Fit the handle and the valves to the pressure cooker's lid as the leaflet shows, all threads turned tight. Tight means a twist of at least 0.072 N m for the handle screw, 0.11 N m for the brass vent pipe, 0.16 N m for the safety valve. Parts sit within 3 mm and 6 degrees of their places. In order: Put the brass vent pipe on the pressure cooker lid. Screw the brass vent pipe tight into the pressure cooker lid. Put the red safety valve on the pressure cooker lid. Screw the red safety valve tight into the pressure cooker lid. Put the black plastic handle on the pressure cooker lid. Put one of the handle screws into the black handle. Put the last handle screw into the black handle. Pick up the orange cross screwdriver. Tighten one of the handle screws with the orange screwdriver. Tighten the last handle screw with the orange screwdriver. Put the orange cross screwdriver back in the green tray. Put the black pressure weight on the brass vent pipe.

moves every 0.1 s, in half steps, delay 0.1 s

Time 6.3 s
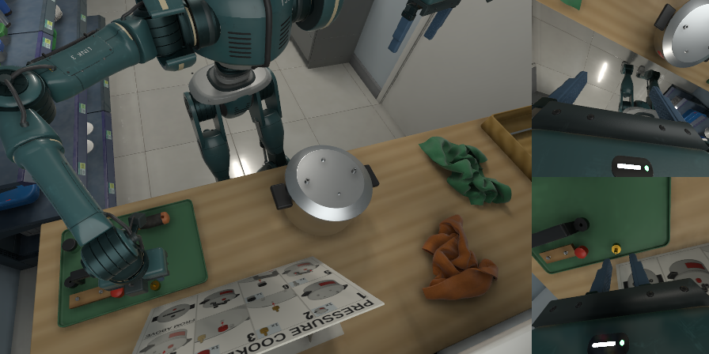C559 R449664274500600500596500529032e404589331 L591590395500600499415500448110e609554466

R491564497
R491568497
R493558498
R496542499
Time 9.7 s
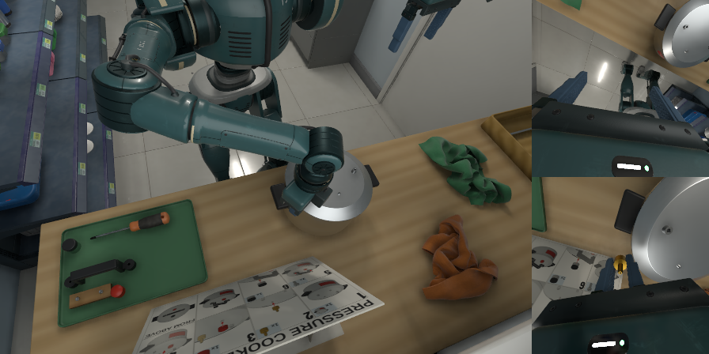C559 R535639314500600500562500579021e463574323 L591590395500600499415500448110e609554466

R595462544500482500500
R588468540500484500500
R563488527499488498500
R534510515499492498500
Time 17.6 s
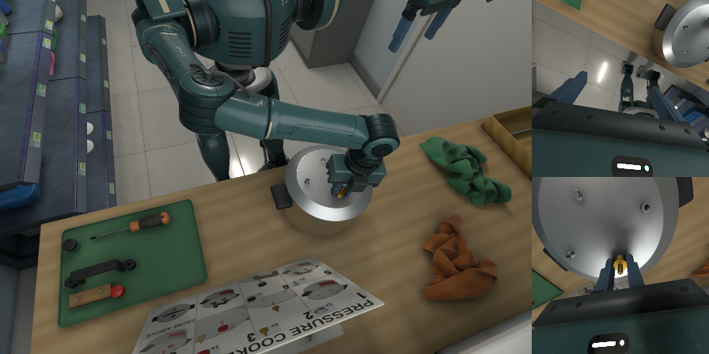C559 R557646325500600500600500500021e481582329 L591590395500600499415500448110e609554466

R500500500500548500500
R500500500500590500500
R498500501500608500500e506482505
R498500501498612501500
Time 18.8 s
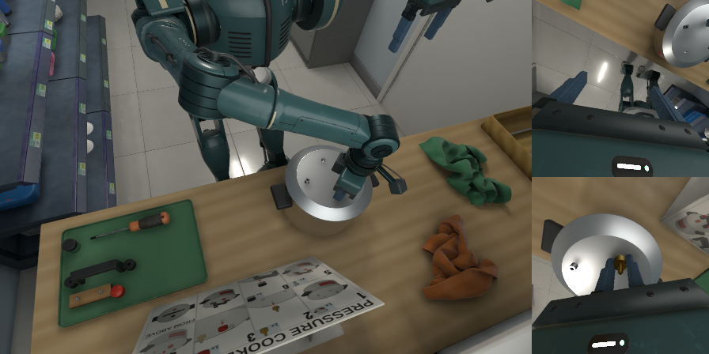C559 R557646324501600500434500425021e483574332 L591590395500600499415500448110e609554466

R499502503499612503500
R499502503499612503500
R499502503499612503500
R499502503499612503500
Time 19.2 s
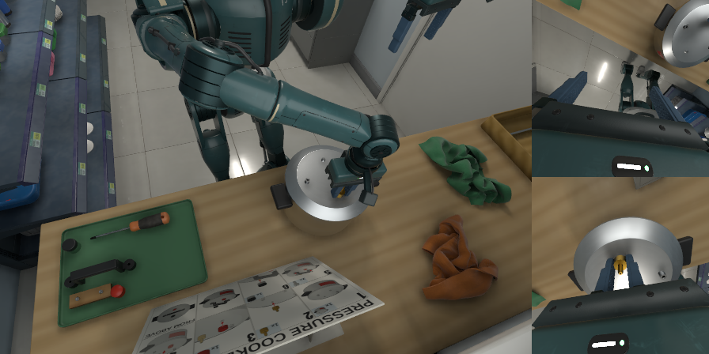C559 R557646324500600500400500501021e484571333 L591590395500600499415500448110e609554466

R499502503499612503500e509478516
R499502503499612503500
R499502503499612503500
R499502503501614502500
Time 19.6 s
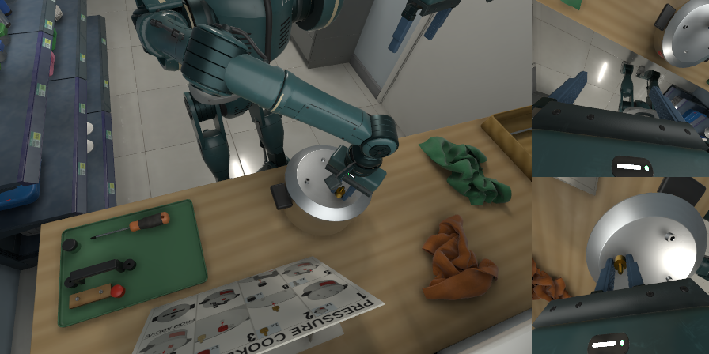C559 R557646324500600500435500576021e486566336 L591590395500600499415500448110e609554466

R499502503500614500500
R499502503501604502500
R499502503501564502500
hold
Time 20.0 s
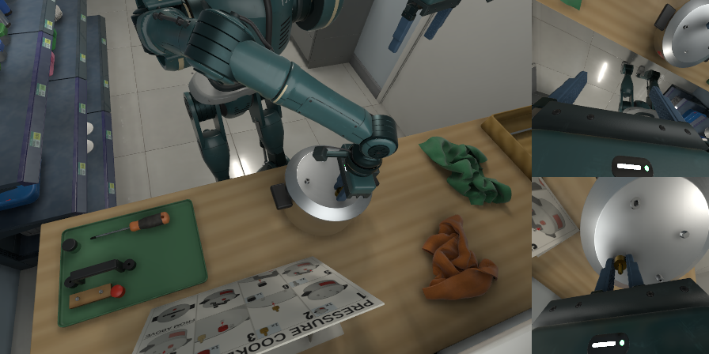C559 R557646324500600500500500600021e488563339 L591590395500600499415500448110e609554466

hold
R499502503500500500500
hold
hold
R499502503501498502511
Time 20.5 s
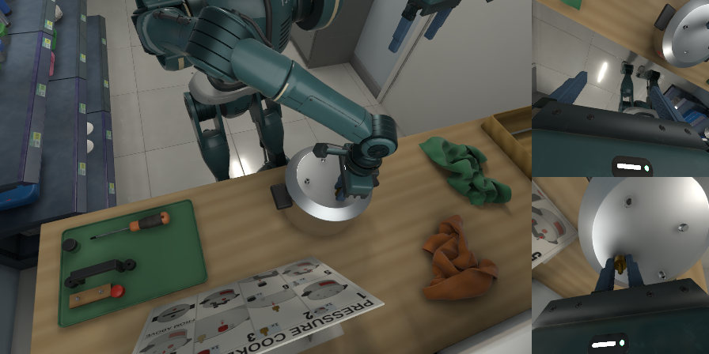C559 R557646324500600500502500600021e488563339 L591590395500600499415500448110e609554466

hold
hold
hold
R501500497499492498500
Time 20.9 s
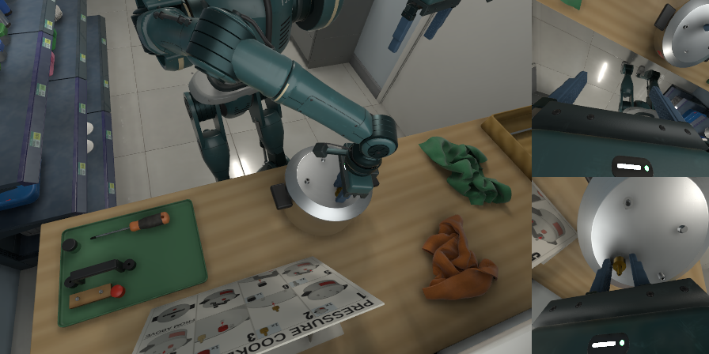C559 R557646325500600500502500600032e488564339 L591590395500600499415500448110e609554466

R500500500499454498500
R500500500502410499500
R500500500502392499500
R501500497500388500500
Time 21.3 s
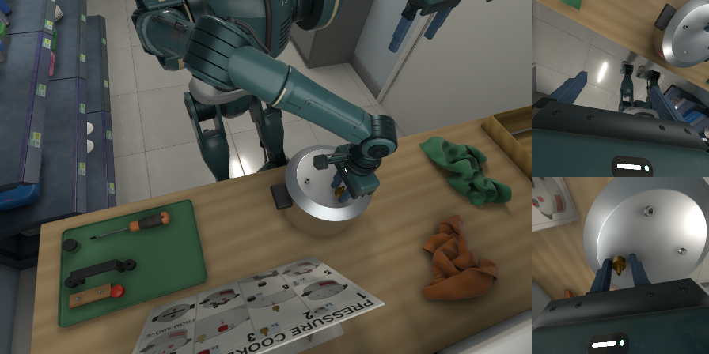C559 R557646325500600500448500585032e486566336 L591590395500600499415500448110e609554466

R500500500500388500500
R500498500502388499500
R500500500502388499500
R499500498500388500500e496510493
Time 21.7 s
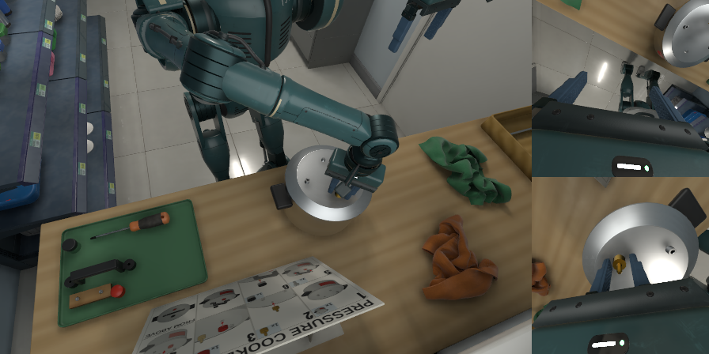C559 R557646325500600500401500516032e484571334 L591590395500600499415500448110e609554466

R500500500499388498500
R500500500502388499500
R500502500502388499500
R502500499502390499500
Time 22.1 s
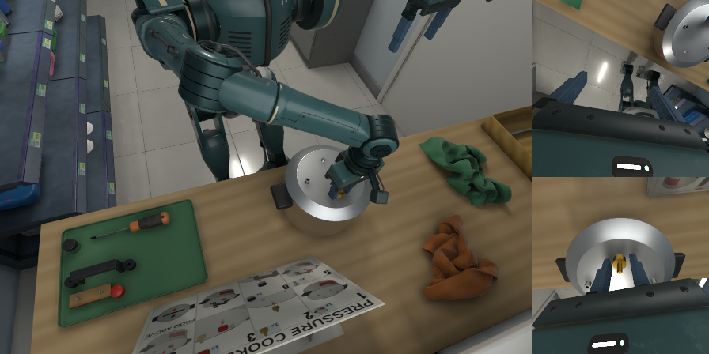C559 R557646325500600500423500436032e483574332 L591590395500600499415500448110e609554466

R500500500500388500500
R500500500500388500500
R500500500502388499500
R500500500502388499500
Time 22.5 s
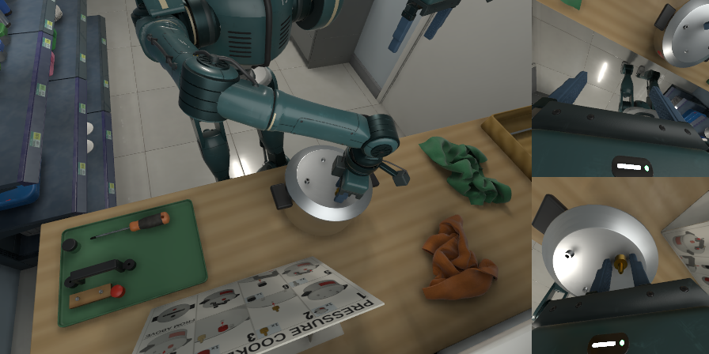C559 R557646325500600500498500400032e483577330 L591590395500600499415500448110e609554466

R500500500500388500500e497504499
R500500500500388500500
R502500499502388499500
R500500500502388499500
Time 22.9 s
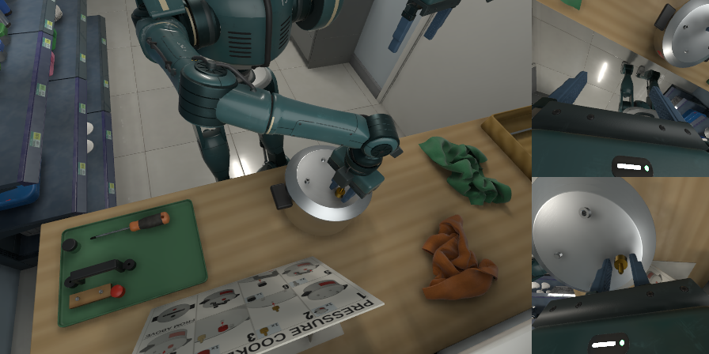C559 R557646325500600500574500433032e482579330 L591590395500600499415500448110e609554466

R500500500502388499500
R500500500500396500468
R500500500500436500500
R500500500
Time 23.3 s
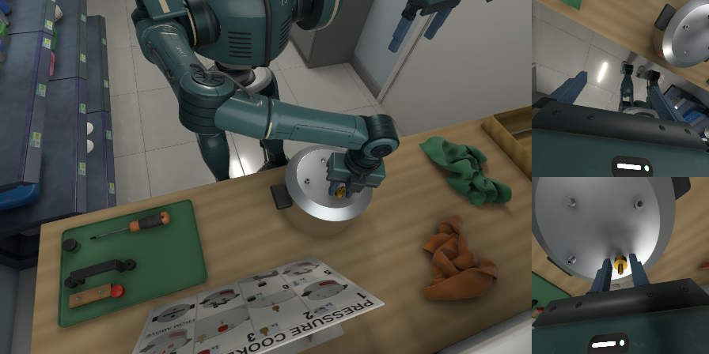C559 R557646325500600500600500497022e481582329 L591590395500600499415500448110e609554466

hold
R499500498500508500500
R499500498500548500500
R500500500498590501500e501488504
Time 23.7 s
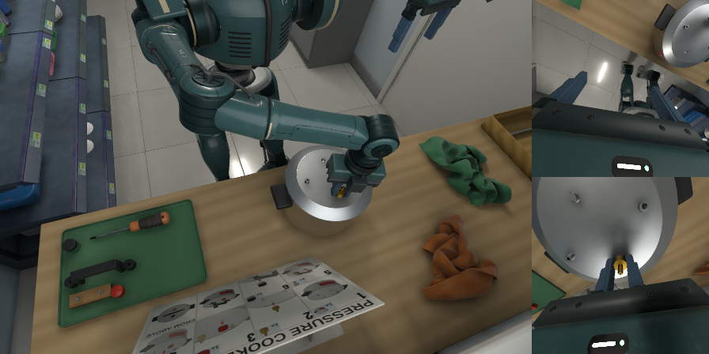C559 R557646325500600500599500483021e482582329 L591590395500600499415500448110e609554466

R498500501498608501500
R498500501500612500500
R498500501500614500500
R498500501498612501500e506482506
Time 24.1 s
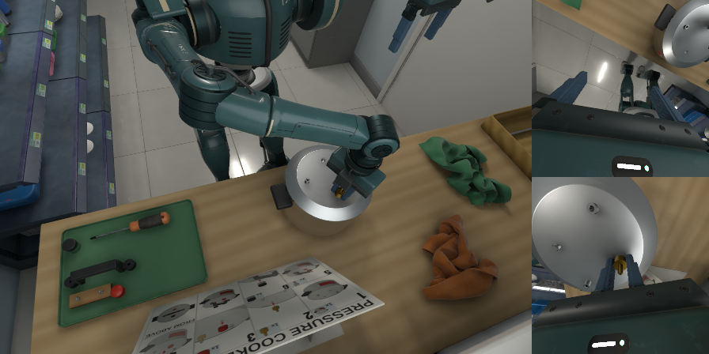C559 R557646325501600500552500415021e482579330 L591590395500600499415500448110e609554466

R498500501499612503500
R498500501498612501500
R498500501498612501500
R496502501500612500500
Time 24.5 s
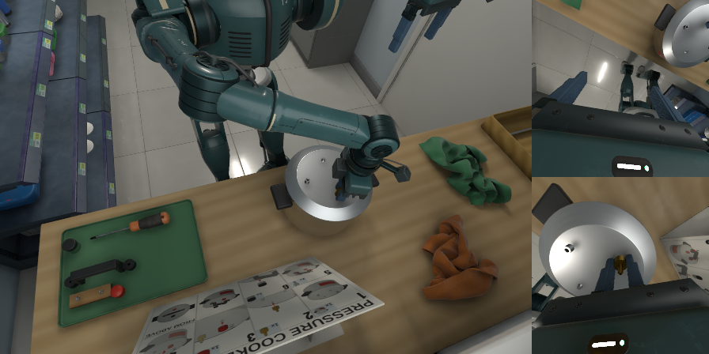C559 R557646325500600500470500405021e483576331 L591590395500600499415500448110e609554466

R496502501498612501500
R497502503499612503500e507480510
R497502503501612502500
R497502503501614502500
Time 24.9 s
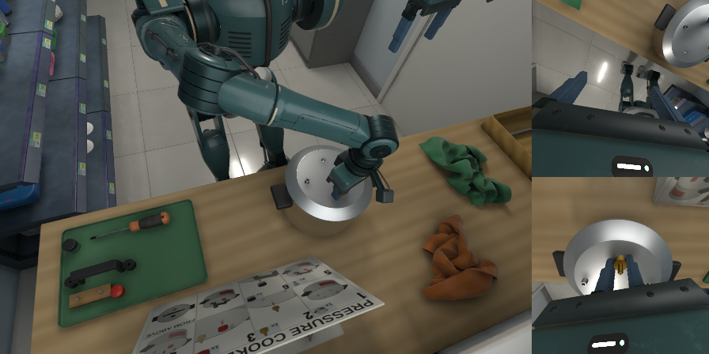C559 R557646324501600500408501461021e483572332 L591590395500600499415500448110e609554466

R497502503499612503500
R499502503499612503500
R499502503501612502500
R499502503501612502500e511480515
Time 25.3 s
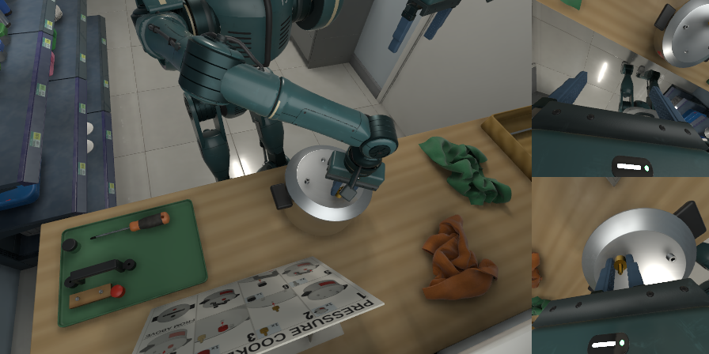C559 R557646324501600500410501544021e485569334 L591590395500600499415500448110e609554466

R499502503501612502500
R499502503501612502500
R499502503501612502500
R499502503501606502500
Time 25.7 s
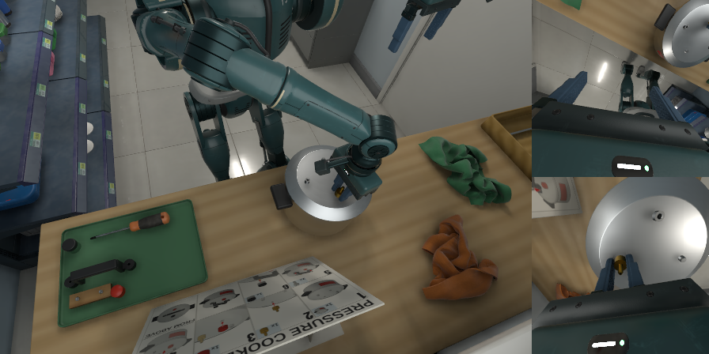C559 R557646324501600500475501597021e487565338 L591590395500600499415500448110e609554466

R499502503501566502500
R499502503501522502500
hold
hold
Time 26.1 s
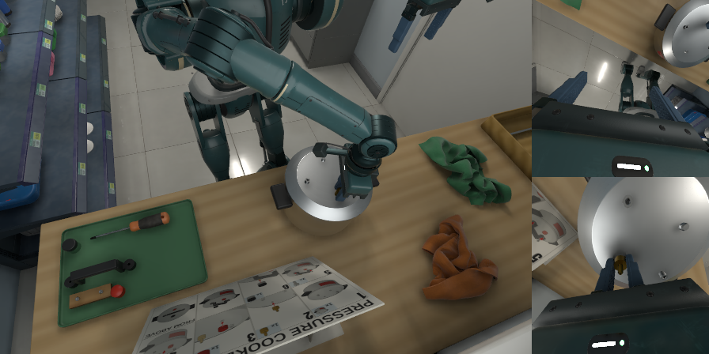C559 R557646324501600500504500600021e488563339 L591590395500600499415500448110e609554466

R499502503501498502511
hold
hold
hold
R502500499500474500500
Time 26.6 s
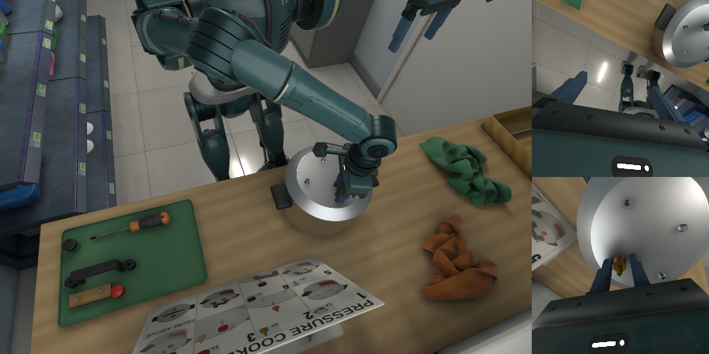C559 R557646325500600500504500600032e488564339 L591590395500600499415500448110e609554466

R502500499502428499500
R499500498502398499500
R499498498501390497500
R500500500500388500500
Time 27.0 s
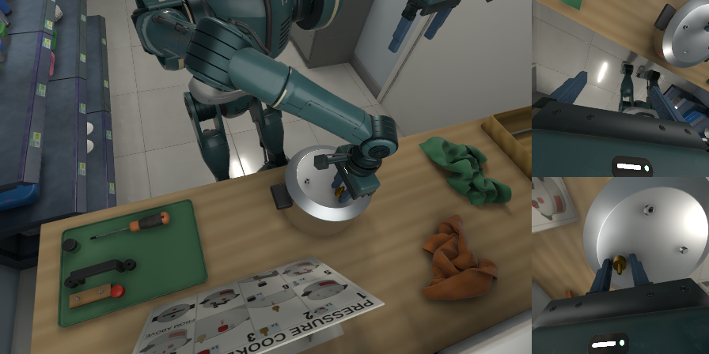C559 R557646325500600500449500586032e486567336 L591590395500600499415500448110e609554466

R500500500500388500500
R500500500502388499500e493512492
R500500500502388499500
R500500500500388500500
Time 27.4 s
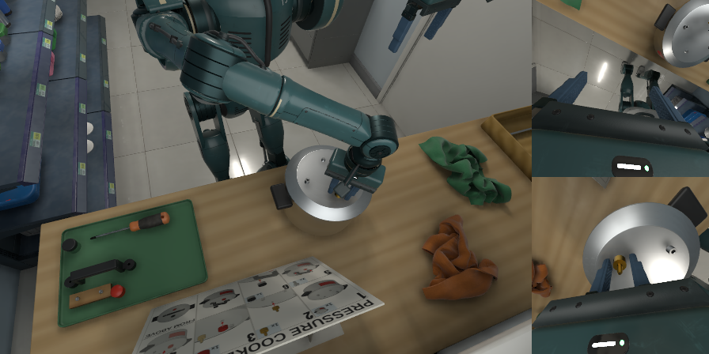C559 R557646325500600500402500518032e485570334 L591590395500600499415500448110e609554466

R502500499502388499500
R500500500502388499500
R500500500501388497500
R500500500500388500500
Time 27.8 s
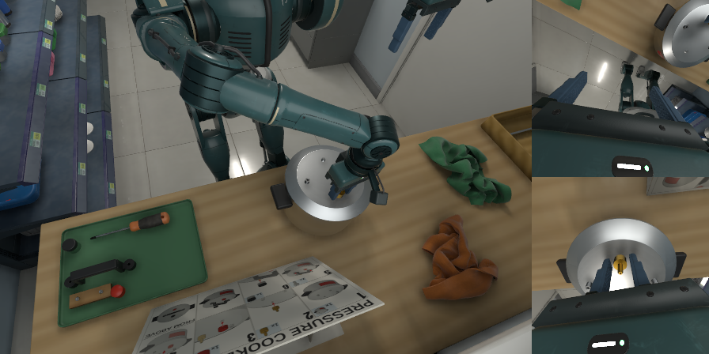C559 R557646325500600500422500437032e483574331 L591590395500600499415500448110e609554466

R500500500500388500500
R500500500502390499500
R500500500502390499500e497508497
R502500499502388499500
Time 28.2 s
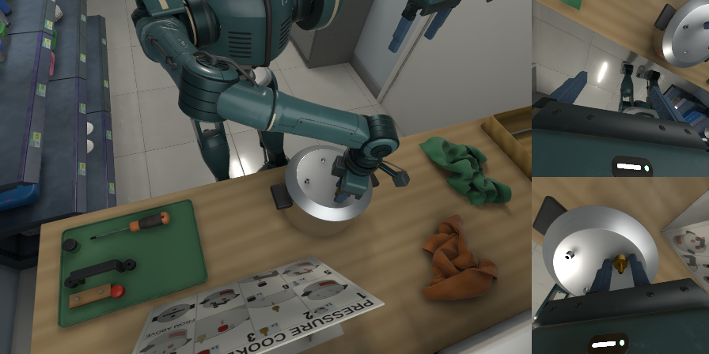C559 R557646325500600500496500400032e482577330 L591590395500600499415500448110e609554466

R502500499500388500500
R500500500500388500500
R498500501502388499500
R500500500502388499500
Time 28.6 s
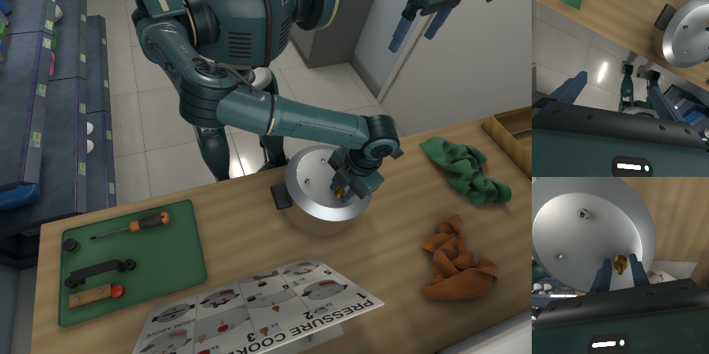C559 R557646325500600500573500432032e482580329 L591590395500600499415500448110e609554466

R500500500500388500500
R500500500500414500468
R500500500500458500500
hold
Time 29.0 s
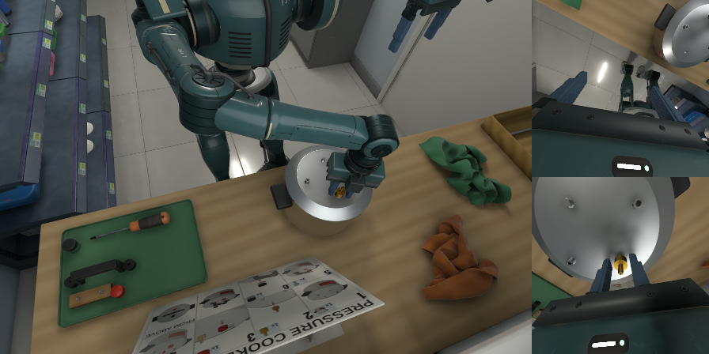C559 R557646325500600500600500495027e481582329 L591590395500600499415500448110e609554466

hold
hold
hold
R500500500500526500500e501492502
R500500500500570500500
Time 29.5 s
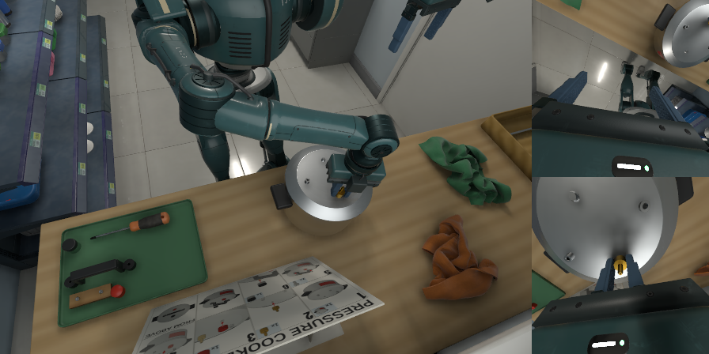C559 R557646325500600500600500494021e482581329 L591590395500600499415500448110e609554466

R498500501500598500500
R498502501500606500500
R498502501500608500500
R498502501498608501500e504484505
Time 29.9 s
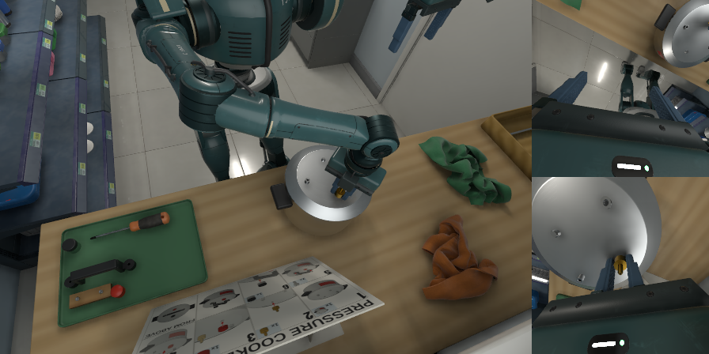C559 R557646325500600500570500429021e482580329 L591590395500600499415500448110e609554466

R498502501499608503500
R498502501498608501500
R498502501498606501500
R498502501500606500500
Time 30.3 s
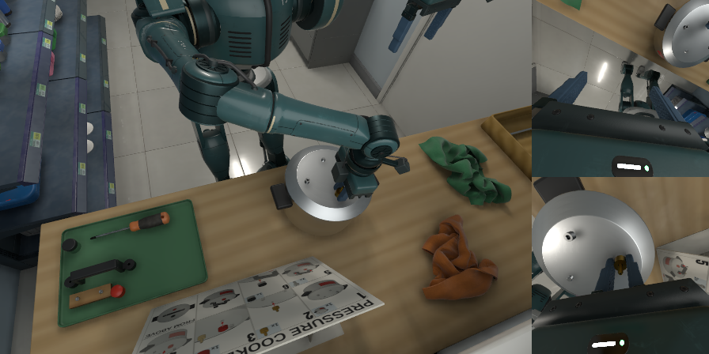C559 R557646325500600500496500400021e483577330 L591590395500600499415500448110e609554466

R498502501500608500500e504484507
R498502501499608503500
R499502503499608503500
R499502503499608503500
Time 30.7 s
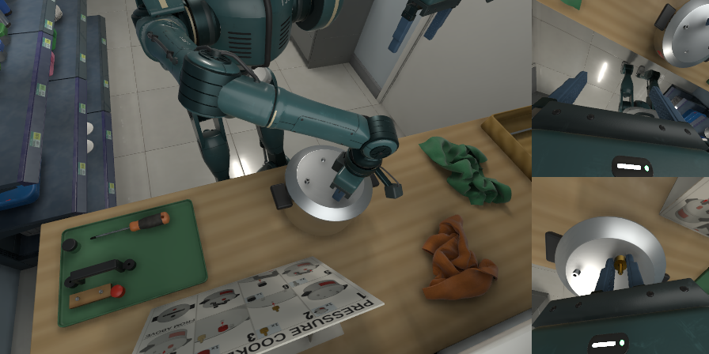C559 R557646324500600500424500435021e483574332 L591590395500600499415500448110e609554466

R499502503499608503500
R499502503499608503500
R499502503499604503500
R499502503499600503500e508482512
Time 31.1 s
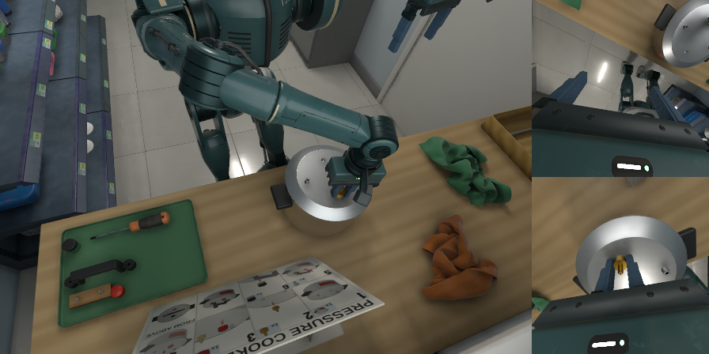C559 R557646324500600500401500512021e484571334 L591590395500600499415500448110e609554466

R499502503501590502500
R499502503501576502500
R499502503500568500500
R499502503500566500500
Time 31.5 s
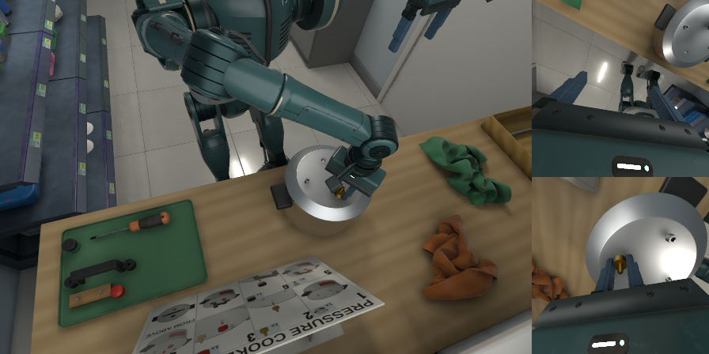C559 R557646325500600500427500568021e486568335 L591590395500600499415500448110e609554466

R498502501501566502500
R496502501501566502500
R499502503501550502500
R499502503501524502500
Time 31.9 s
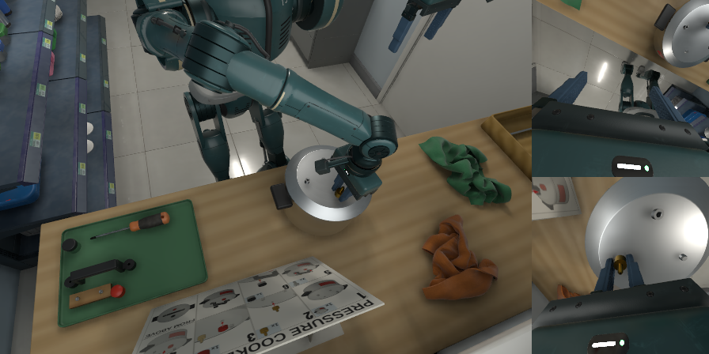C559 R557646324501600500467501594021e487566337 L591590395500600499415500448110e609554466

hold
hold
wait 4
R499500503500500500511
hold
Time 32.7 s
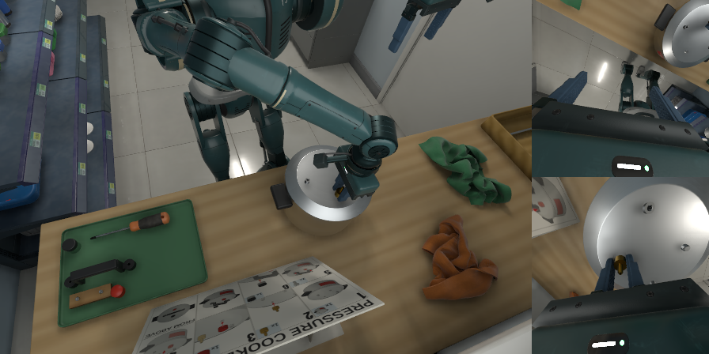C559 R557646324500600500472501596021e487566337 L591590395500600499415500448110e609554466

hold
hold
R499488498
R497466499
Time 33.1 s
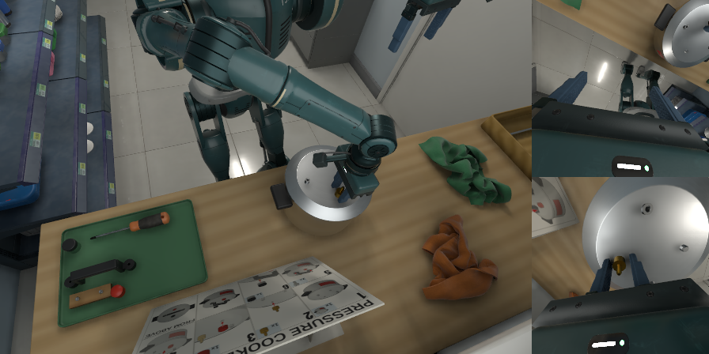C559 R557646325500600500473500596032e486565337 L591590395500600499415500448110e609554466

R479460492500486500506
R445476477502460499500
R416498465502440499500
R404514461500434500500
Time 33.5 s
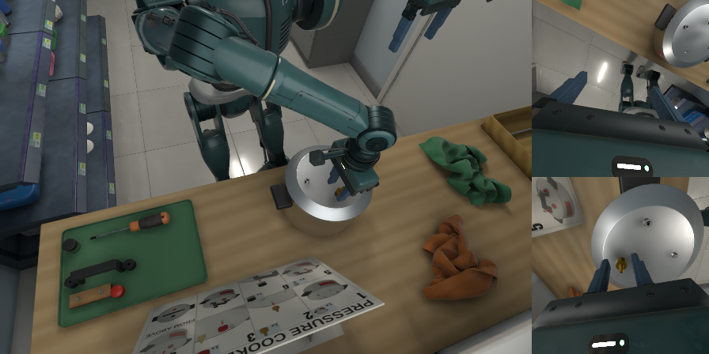C559 R548640321500600500454500589038e475561333 L591590395500600499415500448110e609554466

R402520461500432500500e406514460
R402522459501432502500e405524462
R402522459501432502500e408522472
R404522459502432499500e409520482
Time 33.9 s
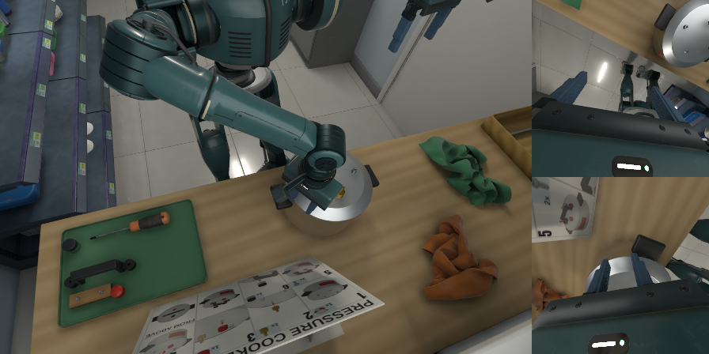C559 R526644312500600500416500554038e454565325 L591590395500600499415500448110e609554466

R404522459502432499500e409522488
R402522459500432500500e405538490
R402522461500432500500e406542495
R402522461500432500500
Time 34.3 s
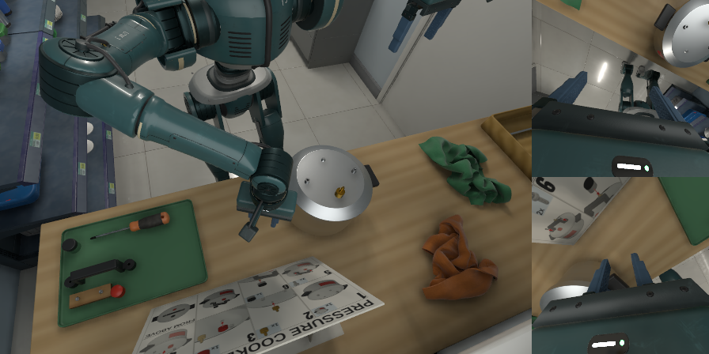C559 R505649303500600500400500505038e432572323 L591590395500600499415500448110e609554466

R404522459500430500500
R404522459501430502500
R402522459500432500500e428538518
R402522459500432500500e431538521
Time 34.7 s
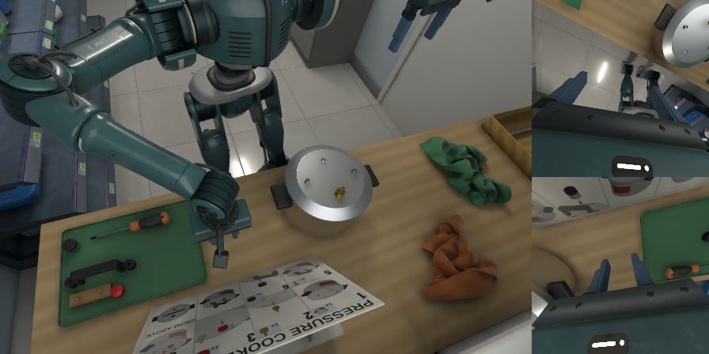C559 R483654293500600500411500454038e415579326 L591590395500600499415500448110e609554466

R402522459500432500500
R404522459500430500500
R404522459500430500500
R404522459500432500500
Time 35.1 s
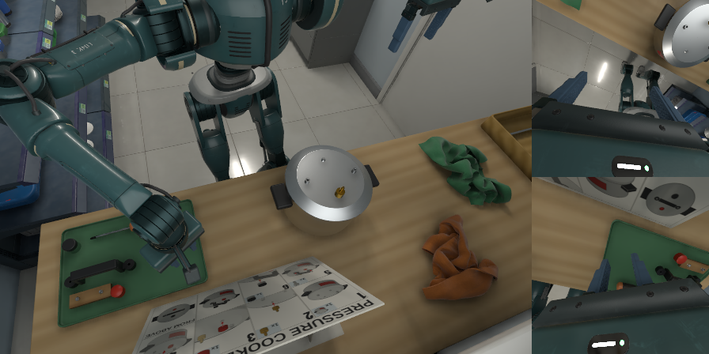C559 R461659284500600500447500415038e403586332 L591590395500600499415500448110e609554466

R404522461500432500500
R404520459500430500500
R404522461500432500500
R409522461500434500500
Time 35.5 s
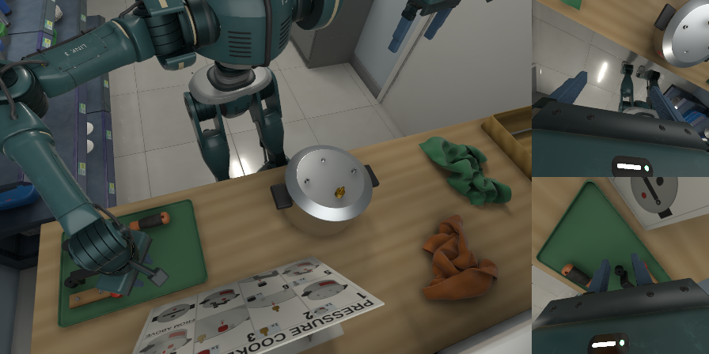C559 R439664275500600500496500400038e397590335 L591590395500600499415500448110e609554466

R428524470500446500500
R459530481500470500500
R482526491500488500500e509500495
R495512497
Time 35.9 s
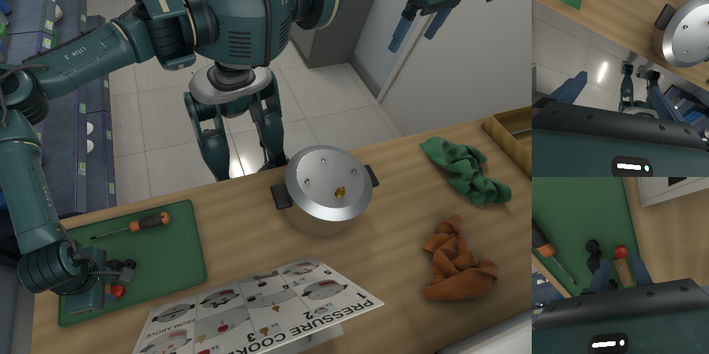C559 R426670269500600500527500404038e398591335 L591590395500600499415500448110e609554466

R500500500498498501500
hold
R500500500500500500500
hold
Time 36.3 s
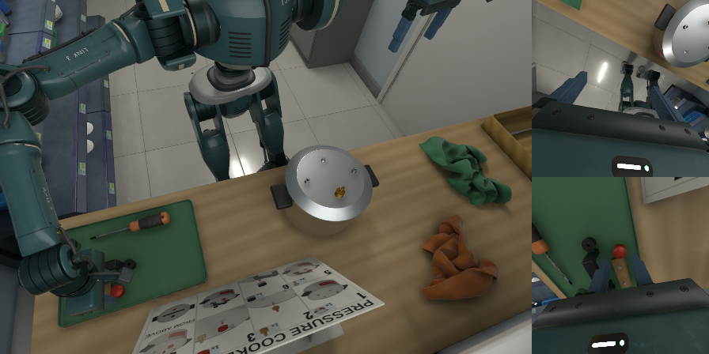C559 R425670269500600500529500404038e397591335 L591590395500600499415500448110e609554466

hold
hold
R503526501
R503550501
R500554500
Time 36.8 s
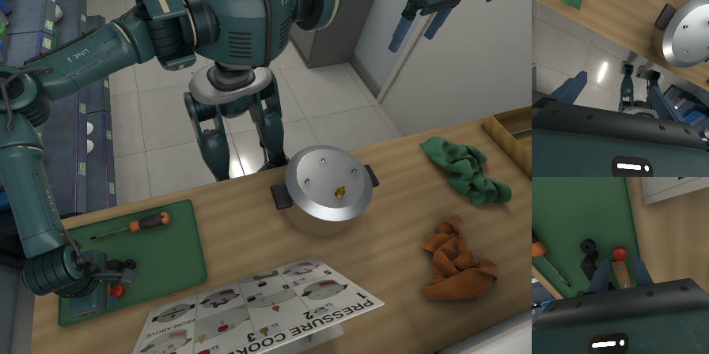C559 R426676269500600500529500404038e399593334 L591590395500600499415500448110e609554466

R498546501
R501528502
hold
hold
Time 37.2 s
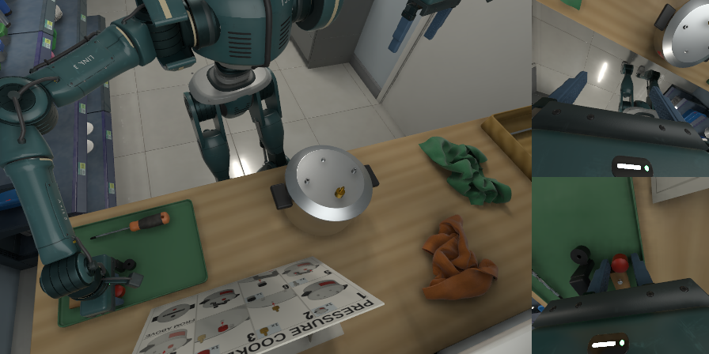C559 R426682269500600500529500404038e401595333 L591590395500600499415500448110e609554466

hold
R498500501500500500462
hold
hold
hold
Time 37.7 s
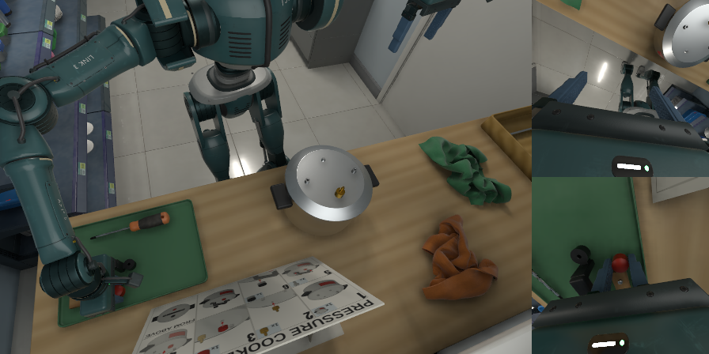C559 R426682269500600500529500404027e400595333 L591590395500600499415500448110e609554466

hold
hold
R502476499
R508450504500498500500
R528434516500484500500
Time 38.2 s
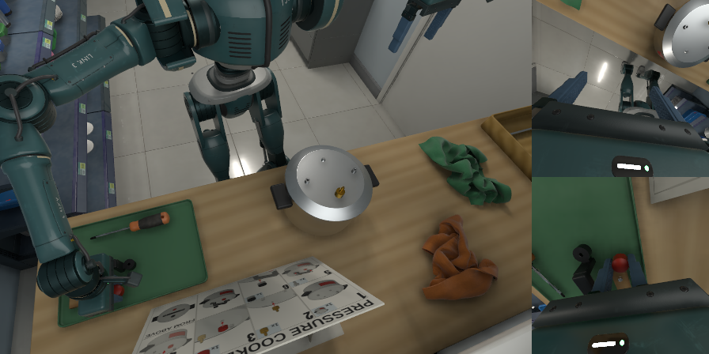C559 R426677270500600500529500404027e399593334 L591590395500600499415500448110e609554466

R550432533500468500500
R570446545500454500500
R584464554502446499500e502484499
R591474558502442499500
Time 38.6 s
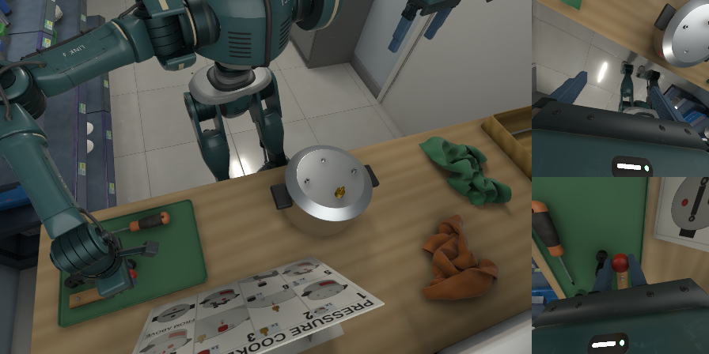C559 R441665279500600500558500419027e396589337 L591590395500600499415500448110e609554466

R592474560502442499500
R589474558500444500500
R591472558500444500500
R591474558502444499500e539478476
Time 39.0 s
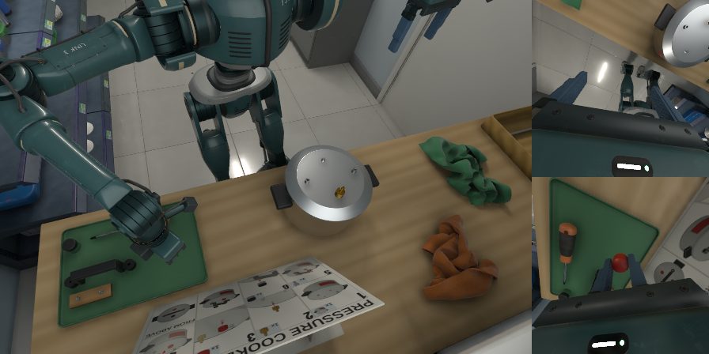C559 R461659292499600499588500452027e400587334 L591590395500600499415500448110e609554466

R591474558502444499500
R589474558501442497500
R589474556501442497500
R590474556500444500500
